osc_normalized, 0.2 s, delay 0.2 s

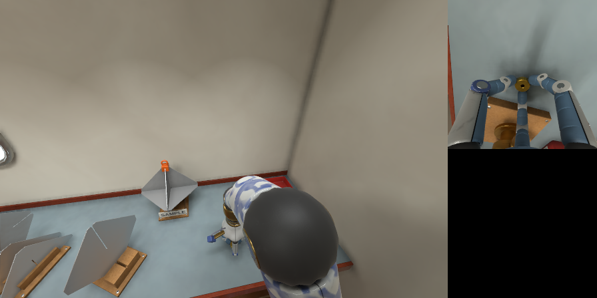R 381 184 19, 1 -1 -100, 98 18 1, 25, tips 0 -20 146, 18 10 147, -18 10 147. Base. Camera 28 165 669, 83 13 -54, 16 -99 0

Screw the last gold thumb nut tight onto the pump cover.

[0.000, 0.000, 0.000, 0.000, 0.000, 0.000, 0.91, 0.000, 0.032, -0.022, -0.050, -0.034, -0.035, 0.050, -0.030, -0.035, 0.000, 0.000, 0.000]
